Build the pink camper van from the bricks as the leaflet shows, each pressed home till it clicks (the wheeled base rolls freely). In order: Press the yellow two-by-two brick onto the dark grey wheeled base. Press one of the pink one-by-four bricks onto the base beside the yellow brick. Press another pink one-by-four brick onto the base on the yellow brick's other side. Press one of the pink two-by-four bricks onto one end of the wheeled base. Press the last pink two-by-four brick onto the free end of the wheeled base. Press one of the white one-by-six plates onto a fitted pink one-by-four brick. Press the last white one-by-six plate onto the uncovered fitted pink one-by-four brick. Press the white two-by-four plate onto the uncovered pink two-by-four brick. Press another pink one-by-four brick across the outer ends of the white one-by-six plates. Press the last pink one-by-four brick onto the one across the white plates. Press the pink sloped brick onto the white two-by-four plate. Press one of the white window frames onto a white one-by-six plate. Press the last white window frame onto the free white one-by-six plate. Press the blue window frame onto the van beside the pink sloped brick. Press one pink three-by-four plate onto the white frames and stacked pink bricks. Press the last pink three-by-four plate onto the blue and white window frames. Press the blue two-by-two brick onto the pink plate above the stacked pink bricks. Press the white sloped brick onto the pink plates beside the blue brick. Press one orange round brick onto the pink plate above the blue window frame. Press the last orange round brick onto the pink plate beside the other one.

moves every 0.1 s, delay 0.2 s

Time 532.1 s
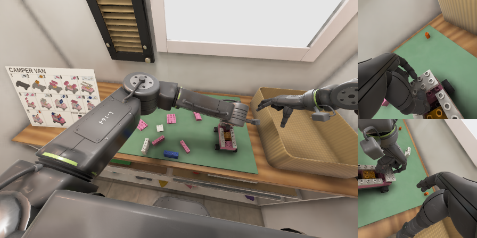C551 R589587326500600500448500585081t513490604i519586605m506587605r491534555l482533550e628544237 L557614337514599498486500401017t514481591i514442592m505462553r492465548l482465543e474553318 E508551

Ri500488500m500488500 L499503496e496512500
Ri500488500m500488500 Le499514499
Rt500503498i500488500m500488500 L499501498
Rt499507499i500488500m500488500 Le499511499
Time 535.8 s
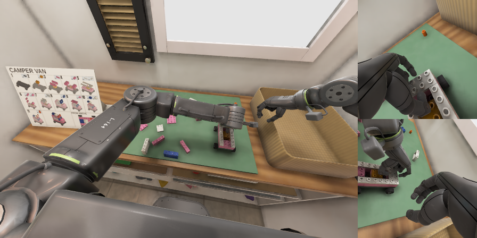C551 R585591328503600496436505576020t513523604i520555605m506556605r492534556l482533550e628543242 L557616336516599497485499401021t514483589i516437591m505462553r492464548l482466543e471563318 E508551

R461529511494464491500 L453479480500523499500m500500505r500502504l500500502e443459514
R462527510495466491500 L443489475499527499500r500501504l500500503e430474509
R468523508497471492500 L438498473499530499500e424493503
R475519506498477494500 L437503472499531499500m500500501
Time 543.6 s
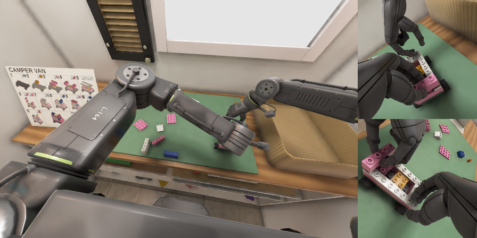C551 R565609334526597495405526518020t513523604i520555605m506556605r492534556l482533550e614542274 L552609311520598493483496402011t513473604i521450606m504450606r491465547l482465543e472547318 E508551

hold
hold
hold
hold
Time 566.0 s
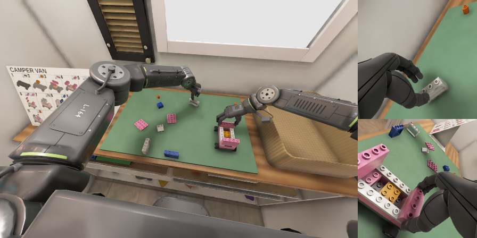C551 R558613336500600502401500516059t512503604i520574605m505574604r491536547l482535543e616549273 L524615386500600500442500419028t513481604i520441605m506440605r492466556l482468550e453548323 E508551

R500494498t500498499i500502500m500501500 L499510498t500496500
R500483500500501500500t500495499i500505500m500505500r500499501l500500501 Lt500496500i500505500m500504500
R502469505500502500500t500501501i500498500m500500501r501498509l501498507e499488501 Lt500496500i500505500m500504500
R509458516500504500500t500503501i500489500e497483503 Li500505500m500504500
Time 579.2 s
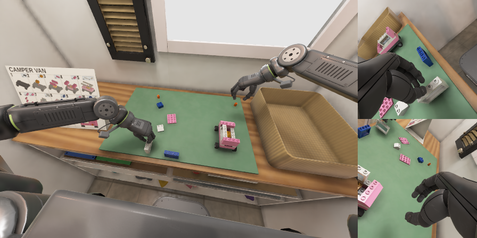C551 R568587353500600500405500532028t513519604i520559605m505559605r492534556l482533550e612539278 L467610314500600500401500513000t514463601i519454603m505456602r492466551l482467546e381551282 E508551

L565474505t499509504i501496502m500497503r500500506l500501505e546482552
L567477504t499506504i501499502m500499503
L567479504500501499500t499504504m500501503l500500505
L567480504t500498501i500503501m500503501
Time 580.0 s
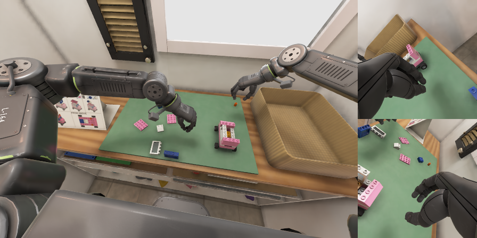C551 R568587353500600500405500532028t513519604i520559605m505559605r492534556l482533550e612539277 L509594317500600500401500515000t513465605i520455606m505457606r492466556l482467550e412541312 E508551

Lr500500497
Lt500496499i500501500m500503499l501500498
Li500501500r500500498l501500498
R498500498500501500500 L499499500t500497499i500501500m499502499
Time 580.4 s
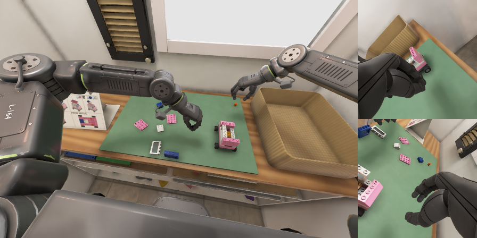C551 R568587353500600500405500532028t513519604i520559605m505559605r492534556l482533550e612539277 L512593317501600500401501515000t513463604i519457605m506458605r492466553l482467549e417539314 E508551

R490502495498504501500 L493498507t499509501i501491502m500490502
R479505491496508501500 L485497515t499531502i502472503m501469504r500500502l500500501
R466508486494513502500 L475495525t499544499i501460500m502460501l500500503
R456511481493517503500 L468494533t500538498i500465497m499464498
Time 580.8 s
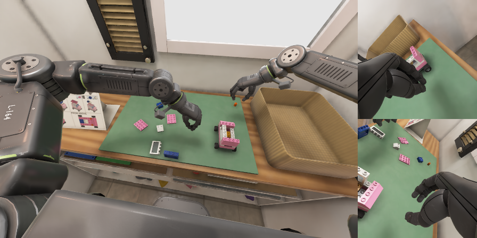C551 R566588352499600499406500534028t513519604i520559605m505559605r492534556l482533550e612539277 L511593319501600500401501515002t513467605i520451607m506453606r492466552l483467547e416540314 E508551

R448514477492520505500e497492502 L463493540i498480496m498479496r500500502
R444516475491522507500 L460492544500500501500l500500501
R442516474491523508500 L458492546
R442516474491524508500 L458492546e489502493
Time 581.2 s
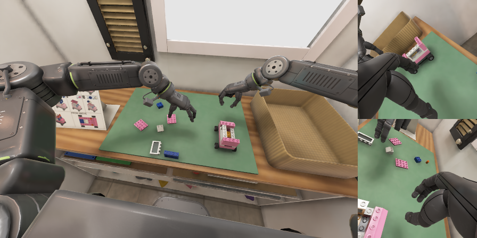C551 R551592346495599491415501552028t513519604i520559605m505559605r492534556l482533550e612538277 L501591331501600500401501515081t513509604i521412605m505412606r492466555l483467550e409542311 E508551

R442517474491524508500 L461492542
R442517474492524509500 L465493537
R442518473493524510500e472484521 L472494530
R442517472493524511500e477505522 L479495523
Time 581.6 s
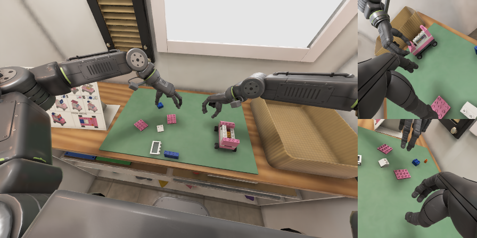C551 R531598338483597484433501574028t513519604i520559605m505559605r492534556l482533550e608533280 L487589346500600499401501515081t513510603i520412605m505411605r492466555l482467550e405544308 E508551

R442518471494523511500e484532523 L487497514
R442517473495524512500e486551524
R443517474497525513500e481562524
R443517475498525513500
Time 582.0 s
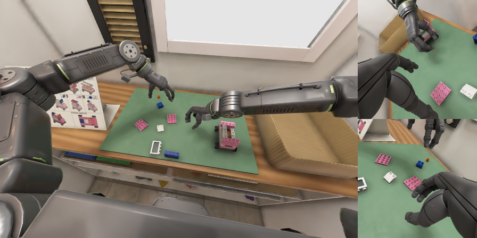C551 R511604328468593482455502589028t513519604i520559605m505559605r492534556l482533550e600532287 L480587354500600499401501515081t513510603i520412605m505411605r492466555l482467550e405544308 E508551

R442517475498525513500
R443518475499524513500
R448518476500522512500e451558514
R454517478500520511500e452550509
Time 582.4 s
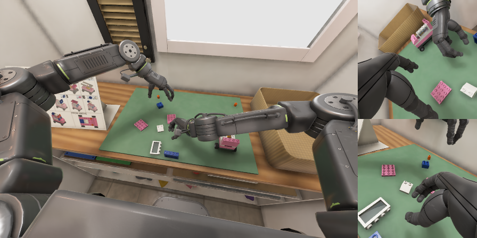C551 R490611320452587490482501598028t513519604i520559605m505559605r492534556l482533550e592553295 L480587354500600500401500515081t513510603i520412605m505411605r492466555l482467550e405544308 E508551

R464516482500516509500
R473514486500512507500
R485509491
R493504495
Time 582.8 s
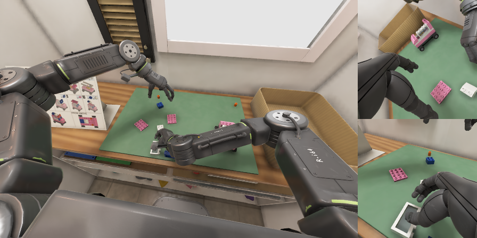C551 R475617314441581502504500600028t513519604i520559605m505559605r492534556l482533550e576571299 L480587354500600500401500515081t513510603i520412605m505411605r492466555l482467550e405544308 E508551

hold
hold
R501500499
hold
hold
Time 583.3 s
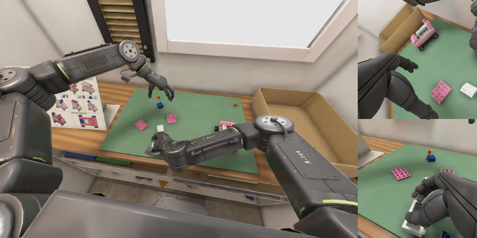C551 R472619312439579504508500600028t513519604i520559605m505559605r492534556l482533550e571576299 L480587354500600500401500515081t513510603i520412605m505411605r492466555l482467550e405544308 E508551

hold
R502500499
R503500499
hold
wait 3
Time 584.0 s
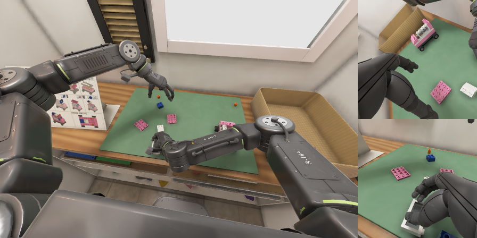C551 R472619312439579504508500600028t513519604i520559605m505559605r492534556l482533550e571576299 L480587354500600500401500515081t513510603i520412605m505411605r492466555l482467550e405544308 E508551

hold
Rt500498501i500503501m500498499
Rt500490502i499512502m499488491
Rt500481501i497520501m499478476
Rt500477499i494524498m500481466
Rt500481497i495515497m501490469
Rt500487497i496510497m501499483
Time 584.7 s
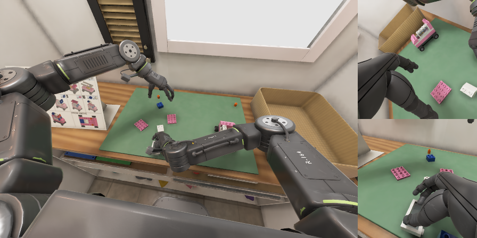C551 R472619312439579504508500600036t513510606i519571607m504547595r492534556l482533550e571576299 L480587354500600500401500515081t513510603i520412605m505411605r492466555l482467550e405544308 E508551

Rm501500492
hold
Rt500499500m500499498
hold
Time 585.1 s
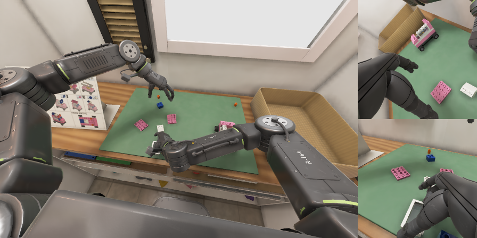C551 R472619312439579504508500600060t513490603i513588604m505537565r492534556l482533550e571576299 L480587354500600500401500515081t513510603i520412605m505411605r492466555l482467550e405544308 E508551

hold
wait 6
R500507499501501500500t500505501i500495501
R499515499i500491503m500500499r500500499l501500499
R500519499t500502501i500496501l501500500e497510497
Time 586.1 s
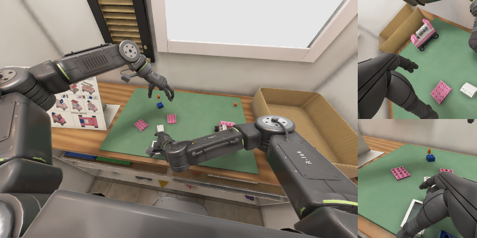C551 R472619312439579504508500600061t512489603i513589604m505536563r492534556l482533550e571576299 L480587354500600500401500515081t513510603i520412605m505411605r492466555l482467550e405544308 E508551

R500518499t500502501i499495501
R501515499t500506502i500492501m500500498r500500499l500500499
R501511499t500503500i500500499m500500501r500500501l499500500
R501506499t500503500i500506499m500500501l499500500
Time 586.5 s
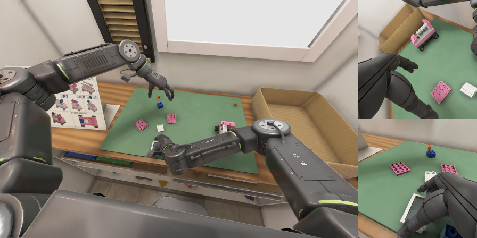C551 R472625312439579505509500600051t513494605i513579607m505536562r492534555l482533550e571579298 L480587354500600500401500515081t513510603i520412605m505411605r492466555l482467550e405544308 E508551

Ri500510498r500500501l500500501
Rt500502499l501500500
Rt500503500
Rt500504500
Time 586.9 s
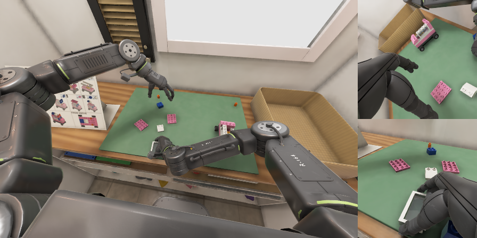C551 R472627312439579506509500600049t513498605i513582606m505536562r492534556l482533550e571581297 L480587354500600500401500515081t513510603i520412605m505411605r492466555l482467550e405544308 E508551

Rt500505500
hold
Rt500504500
Rt500504500
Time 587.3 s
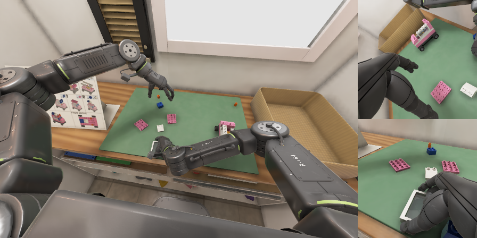C551 R472627312439579506509500600045t513503605i513585605m505536562r492534556l482533550e570581297 L480587354500600500401500515081t513510603i520412605m505411605r492466555l482467550e405544308 E508551

hold
Rt500503500
Rt500503500
hold
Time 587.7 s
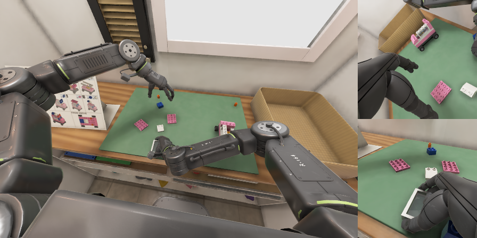C551 R472627312439579506509500600041t513507605i513585605m505536562r492534556l482533550e570581297 L480587354500600500401500515081t513510603i520412605m505411605r492466555l482467550e405544308 E508551

hold
Rt500501500i500496501r500500499
Rt500506500i500491502m500500498r500500497l500500498
Rt500507500i500491502m500500497
R501498499t500508500l501500498
R501491499m500500497r500500498l501500498
R501480499m500500497r500500498
R502466500500499498500t501508499r500500498l500500498e501476509
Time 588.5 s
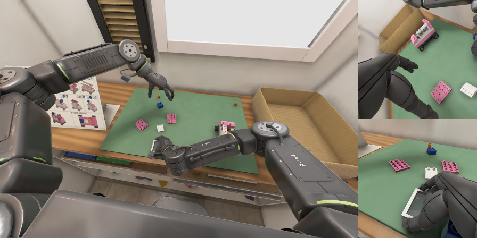C551 R472627312439579505509500600038t513508605i513582606m505536560r492534553l482533548e571581297 L480587354500600500401500515081t513510603i520412605m505411605r492466555l482467550e405544308 E508551

R504457501500496495500m500500497r500500498l500500498e502465512
R511462505500488487500e507452513
R518473509501480479500m500500498r500500498l500500498e510445511
R523485512502475474500m500500498r500500498l500501498e510442508
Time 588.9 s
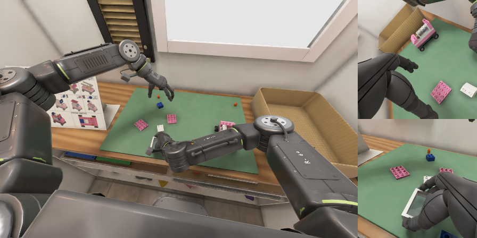C551 R473618313441581505507500600038t513509605i513582606m505536557r492534551l482533546e571575300 L480587354500600500401500515081t513510603i520412605m505411605r492466555l482467550e405544308 E508551

R525493513504474471500e507443506
R526498513506473471500
R526501512509473471500m500501499r500501499l500501499
R525503511511473472500
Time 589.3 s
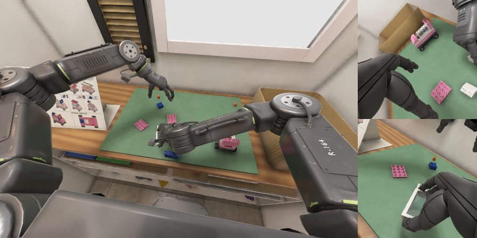C551 R480612316465594494481499598038t513509604i513582606m505537554r492534549l482534544e574556303 L480588354500600500401500515081t513510603i520412605m505411605r492466555l482467550e405544308 E508551

R525506510513473473500
R526508510515473475500e496473499
R527510510517473476500r499501499e501485498
R527511509519473477500e507497498
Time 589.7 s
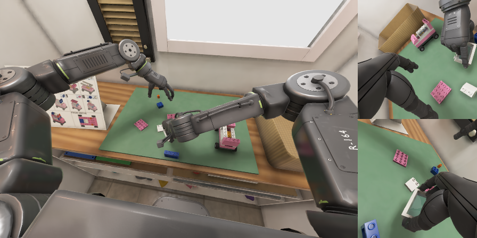C551 R490613321499600501451499587039t513509604i513582606m505537553r492534548l482535543e573543303 L480587354500600500401500515081t513510603i520412605m505411605r492466555l482467550e405544308 E508551

R527513508521473479500e508502498
R526513508521474482500e510503497
R524515507521476485500e511505497
R521516505518480488500e511509497
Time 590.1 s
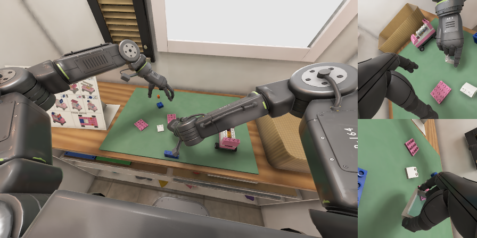C551 R500617325522594526425499566039t513509604i513582606m505537553r491535547l482535543e575540302 L480587354500600500401500515081t513510603i520412605m505411605r492466555l482467550e405544308 E508551

R517515504514485492500e508509498
R510513501509491495500
R505510500
R502507499
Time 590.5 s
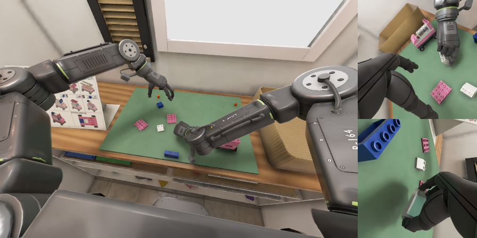C551 R507621328526582552411500545039t513509604i513582606m505537553r491535547l482535543e578541301 L480587354500600500401500515081t513510603i520412605m505411605r492466555l482467550e405544308 E508551

R501506499
R501505499
R500505499
R500503499
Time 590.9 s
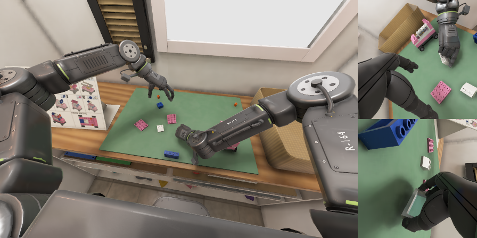C551 R508625329526579556409500542039t513509604i513582606m505537553r491535547l482535543e578544302 L480587354500600500401500515081t513510603i520412605m505411605r492466555l482467550e405544308 E508551

hold
hold
hold
hold
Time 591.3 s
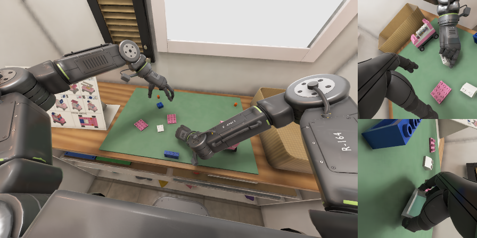C551 R508626329526579556409500542039t513509604i513582606m505537553r491535547l482535543e578546302 L480587354500600500401500515081t513510603i520412605m505411605r492466555l482467550e405544308 E508551

hold
hold
R500499499
hold
hold
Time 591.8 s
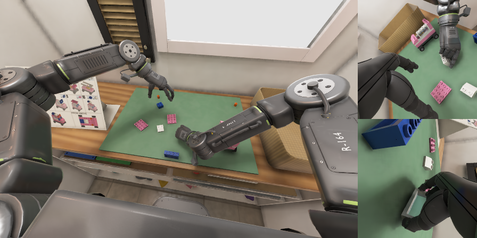C551 R508626329526579555409500542039t513509604i513582606m505537553r491535547l482535543e578546302 L480587354500600500401500515081t513510603i520412605m505411605r492466555l482467550e405544308 E508551

hold
hold
hold
hold
hold
hold
Rt500507500i500495501r500501500
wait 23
Rt500506500
Rt500502500i500498500
R501499499t500499500i500501500
Rt500499500
